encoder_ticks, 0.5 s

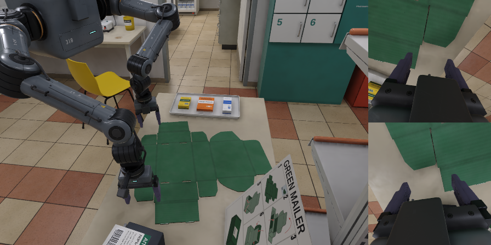R joints 83 39 -115 62 -57 9 1, 590 -373 53, 8 4 -100, 89 44 9, 92. L joints 85 3 -116 97 -67 -12 125, 383 -3 54, 7 4 -100, -84 -53 -9, 73. Torso joints 489. Base. Camera 963 -779 722, -38 72 -58, 90 44 -3
2997,2495,740,2755,1404,2147,2054,92,3012,2088,724,3149,1288,1907,3474,73,489,0,0,2048

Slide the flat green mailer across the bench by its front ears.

2948,2467,740,2706,1441,2147,2046,24,2965,2070,699,3089,1324,1882,3437,23,489,0,0,2048
